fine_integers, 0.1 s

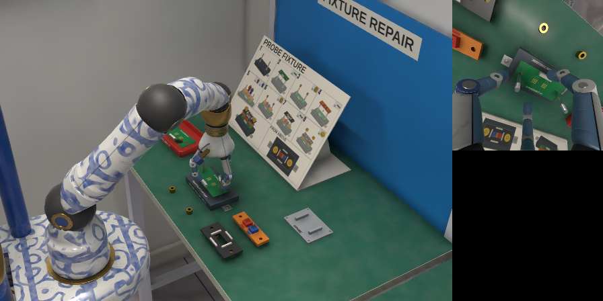R 458 133 74, -1 1 -100, -14 99 1, 73, tips 0 -44 146, 39 22 147, -39 23 147. Base. Camera -8 -1093 1131, 30 75 -60, 93 -37 0
45760,13344,7360,2263,-31285,-91,7350,0,-4434,14628,3905,2228,14678,-3886,2260,14669,0,0,0

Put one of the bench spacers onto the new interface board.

45763,13351,10336,2272,-31254,-95,7406,0,-4440,14632,3939,2236,14682,-3911,2286,14672,9,6,0
